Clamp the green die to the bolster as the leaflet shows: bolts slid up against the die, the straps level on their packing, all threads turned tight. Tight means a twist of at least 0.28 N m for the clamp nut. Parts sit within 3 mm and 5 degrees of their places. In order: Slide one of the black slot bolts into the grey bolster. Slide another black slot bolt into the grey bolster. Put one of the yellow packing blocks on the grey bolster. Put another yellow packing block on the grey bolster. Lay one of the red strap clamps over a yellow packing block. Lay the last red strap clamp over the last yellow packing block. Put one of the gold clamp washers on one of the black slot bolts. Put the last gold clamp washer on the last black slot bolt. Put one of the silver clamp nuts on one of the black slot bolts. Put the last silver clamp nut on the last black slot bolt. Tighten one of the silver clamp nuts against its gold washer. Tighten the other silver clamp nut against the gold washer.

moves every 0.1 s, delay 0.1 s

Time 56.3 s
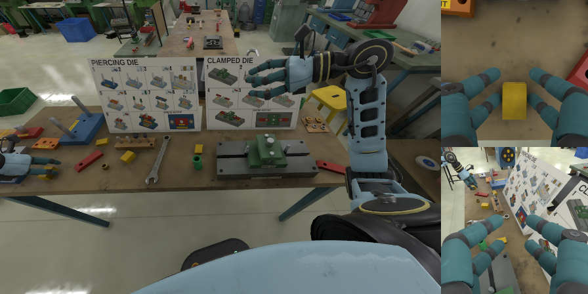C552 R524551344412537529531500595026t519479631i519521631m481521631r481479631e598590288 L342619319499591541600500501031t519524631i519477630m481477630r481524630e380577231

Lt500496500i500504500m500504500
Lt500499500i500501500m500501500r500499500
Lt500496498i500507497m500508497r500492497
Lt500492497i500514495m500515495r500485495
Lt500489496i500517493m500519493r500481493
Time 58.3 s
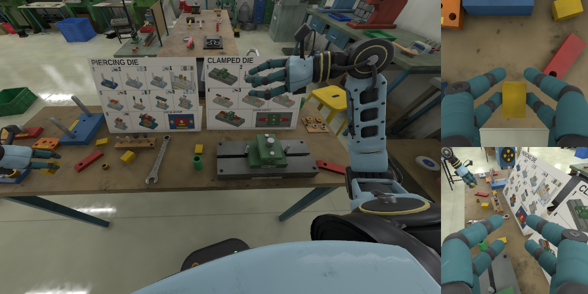C552 R524551344412537529531500595026t519479631i519521631m481521631r481479631e598590288 L353609320499591541600501501020t519518631i519482631m481479632r481521632e380576228

L575480505
L576482505m500511496
L576484504r500489496e507510515
L576486504m500512496e509512521
L577487505500500499500r500488496e512514528
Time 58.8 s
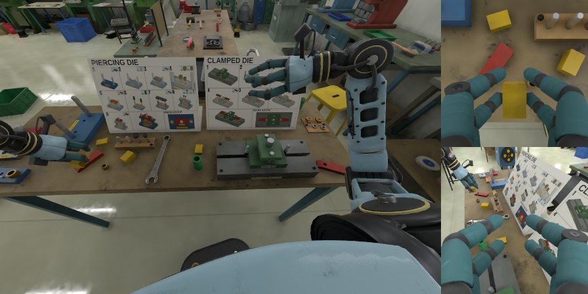C552 R524551344412537529531500595026t519479631i519521631m481521631r481479631e598590288 L384602322498591541600501501020t519518631i519482631m481479632r481521632e380578228

L577489505m500513496e515514533
L577490506r500487496
L577492505
L577493505m500514495r500486495e520504542
L577493505e518495543
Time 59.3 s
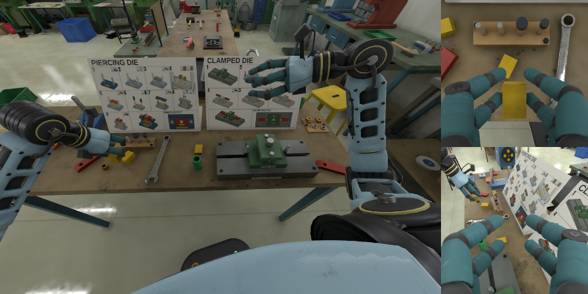C552 R524551344412537529531500595026t519479631i519521631m481521631r481479631e598590288 L417598325498591541600501502020t519518631i519482631m481479632r481521632e386583240

L577494505m500515495e517487544
L576495505r500485495e520482545
L576497504m500516495e524479546
L576498504r500484494e529477546
L576500504e534477545
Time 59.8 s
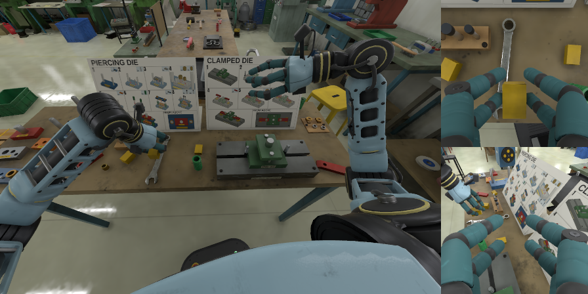C552 R524551344412537529531500595026t519479631i519521631m481521631r481479631e598590288 L449596327498591541600501502020t519518631i519482631m481479632r481521632e395579259

L575501505m500517494e540479543
L575503505r500483494
L575505504m500518494
L576507504e558488531
L575508504500500499500m500519493r500482493e559486526
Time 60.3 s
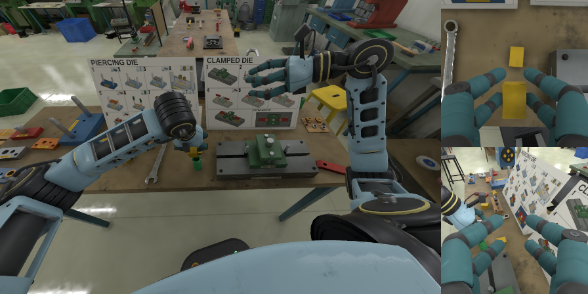C552 R524551344412537529531500595026t519479631i519521631m481521631r481479631e598590288 L481598329498591541600501502020t519518631i519482631m481480632r481520631e413571277

L574509504
L563511503r500481493
L546513502m500520493
L526513501m500520492
L511508500r500480493
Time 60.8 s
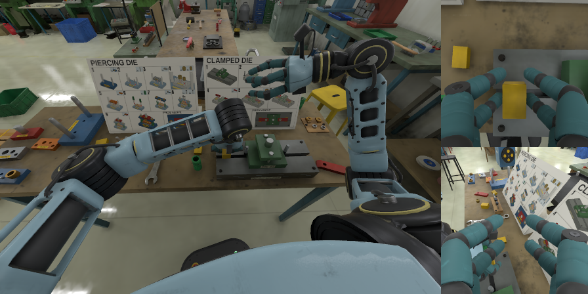C552 R524551344412537529531500595026t519479631i519521631m481521631r481479631e597590288 L507603331497591540600502502020t519518631i519482631m481480632r481520631e436567285

L503503499m500521492
hold
Lr500479492
Lm500522491
Lr500478492
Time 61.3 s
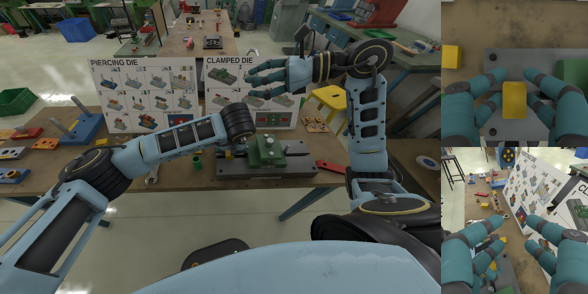C552 R524551344412537529531500595026t519479631i519521631m481521631r481479631e598590288 L509605331499591541600501502020t519518631i519482631m481480632r481520632e439568285

L499501500498501499500
L498503500496501498500r500478491
L498505500m500523491r500477491
L499505499498501499500
L499503499m500524490
Lr500476490
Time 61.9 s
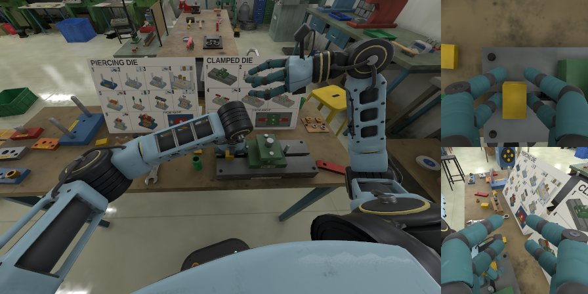C552 R524551344412537529531500595026t519479631i519521631m481521631r481479631e598590288 L509607331501593537600499501020t519518631i519482631m481480632r481520632e438569284

hold
hold
Lt500510500i500490500m500515492r500486492
Lm500513493r500487493
Lm500512493r500489493
Li500496500m500510494r500490495
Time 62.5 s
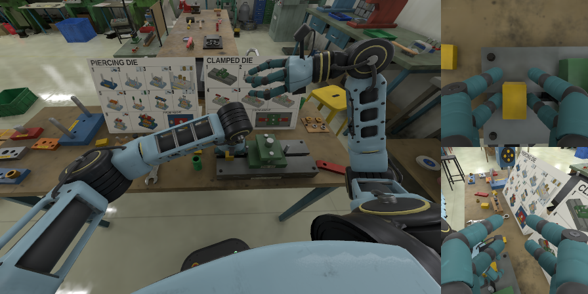C552 R524551344412537529531500595026t519479631i519521631m481521631r481479631e598590288 L509607332501593537600499500033t519526631i519476631m481480630r481521630e438569284

Lm500509495r500491496
Lm500508496r500492497
Lm500506498r500493497
Lm500505499r500494498
Lm500504499r500496499
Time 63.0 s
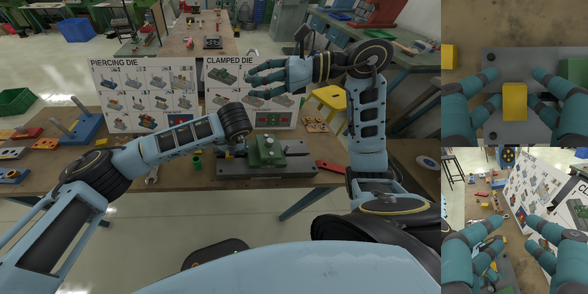C552 R524551344412537529531500595026t519479631i519521631m481521631r481479631e598590288 L509607332501593537600499500040t519528631i519473631m481479628r481521629e438569284

Lm500503500r500497499
Lm500502500r500498500
Lm500501501r500499500
Lm500500501r500500501
Lm500499501r500501501
Lm500498501r500502501
Lm500497501r500503501
Lm500496501r500504501
L499500498m500496500r500504500
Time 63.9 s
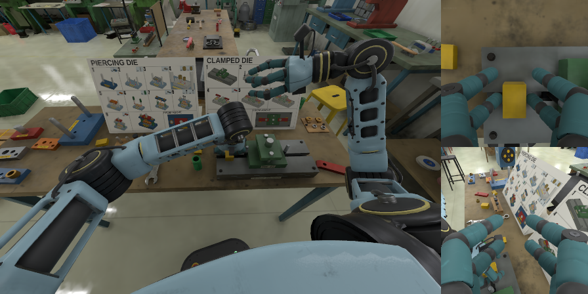C552 R524551344412537529531500595026t519479631i519521631m481521631r481479631e598590288 L509607332501593537600499500040t519528631i519473631m481476631r481524630e438569284

Lm500497500r500503500
hold
hold
L498489499
R498498498t500494500i500506500m500506500r500494500 L493479499t500503500i500496500m500496500r500504500
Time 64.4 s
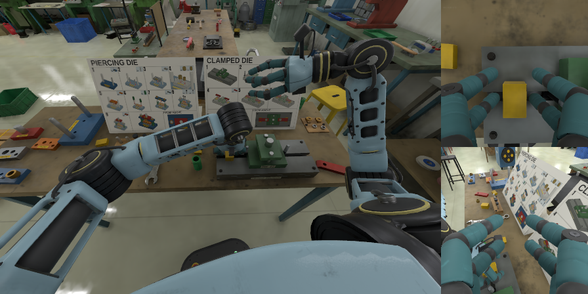C552 R524551344412537529531500595026t519479631i519521631m481521631r481479631e598590288 L509607331501593537600499500040t519528631i519473631m481472631r481528631e438569284

R490494497500500499500t500485500i500515500m500515500r500485500 L477473499498502500500
R479488496500501498500 L458476499497505500500i500497500m500497500
R461478495499501497500m500510500e490478529 L439486499495508501500e450501490
R445470494499502496500e480469541 L426496499494509501500e442506483
R432468492498502495500e467465549 L420503499493510501500
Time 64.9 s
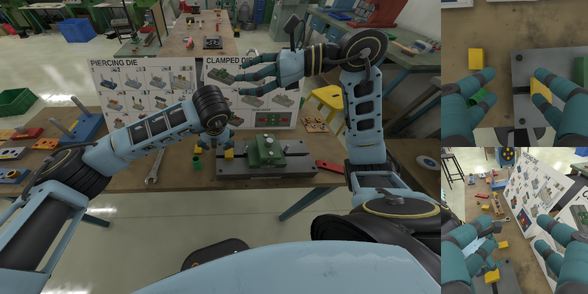C552 R515547344413539529531500595054t519465631i519535631m481535631r481465631e597586293 L495599332503594534600499494046t519531631i519469631m481469631r481531631e428567284

R426471491499502495500e455464548 L418506499493510501500
R422482490499502495500e447470542 L418506499493510501500
R420493489499502495500e443476534 L418507499493510502500
R419508489498503495500e442484525 L418507498493510502500
R420518489498503495500e442491517 L419506499494510502500
